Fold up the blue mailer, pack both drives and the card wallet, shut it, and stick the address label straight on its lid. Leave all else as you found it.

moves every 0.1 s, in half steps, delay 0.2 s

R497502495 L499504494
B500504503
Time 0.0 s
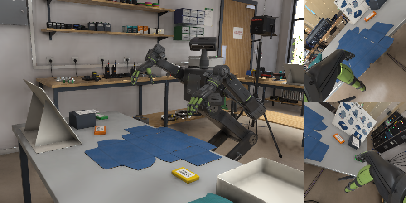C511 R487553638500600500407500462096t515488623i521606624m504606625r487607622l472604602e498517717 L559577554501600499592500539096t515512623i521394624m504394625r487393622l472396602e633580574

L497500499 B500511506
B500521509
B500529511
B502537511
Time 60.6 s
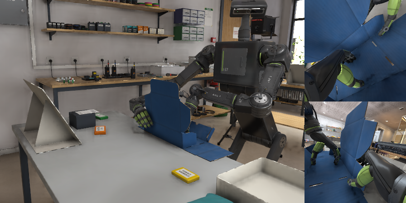C511 R502599567552568448486447416060t515510624i520585625m504584625r488585622l472587609e533562658 L536603552508600506582490556075t515500624i521408625m503410624r488406622l472405607e618559521

R503526498i501497500 Li501496500m502491502
R504532500i501496500 Lm502491502
R508534498t495495500i501495500 Li501496500m502491502
Rt493492501 Lm502490502
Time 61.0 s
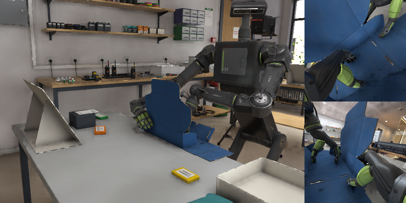C511 R502601568552568447485447417058t519513624i521587625m504584625r488585622l472587609e533562657 L536603552508600506582490556077t515500624i521407625m504408624r488406622l472405607e618559521

Rt490488501i501494500
Rt488486501
Rt487485500i501493500
Rt486483499 L503514498m501490502
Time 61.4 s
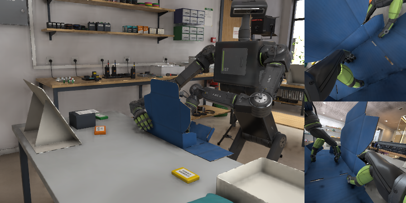C511 R502602568552568448485447417053t522518624i521587625m504584625r488585622l472587609e533562656 L536603552508600505582491556078t515500624i521406626m504408625r488406622l472405607e617559522

Rt484482499i501493500 L503488498
Rt483481499 L506458494i500501500
Rt481480498 L511426482502502499500i499503500m500498500
Rt479480498 L522410474498502504500t500496501m499497499r500499500l500499500
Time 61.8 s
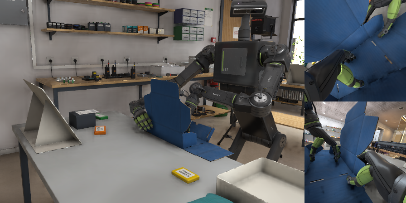C511 R502602568552567448485447417054t522516624i521585625m504584625r488585622l472587609e533562656 L537601552510599507582488556083t515500624i522404625m505399627r488406622l472405607e617559521

Rt478479497 L528406465495500507500t500501500i500501500
Rt476479496 L540418457496504509500t500501500m499502499
Rt475478496 L559446443498514513500t500491501i500505501m500502500e578474439
Rt474478495 L576470431500520516500t501479500i500511501m500504500e619476434
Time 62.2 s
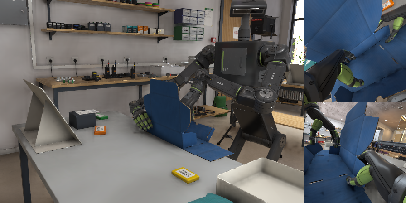C511 R502602567552567448485447416055t522514624i521583625m504584625r488585622l472587609e532562656 L541582546506600504583493556082t515499625i521406625m504396626r488406622l472404607e619553515

Rt474479495 L581478428500524516500t500503500i500498500m500501500e640474443
Rt473479494i501497500 L579480429500524516500m500504499e649464454
Rt473480494i501498500 L579482432501522518500m500504499e654452467
Rt472481493i501499500 L578492439499514522500t500505499m500504500e657444484
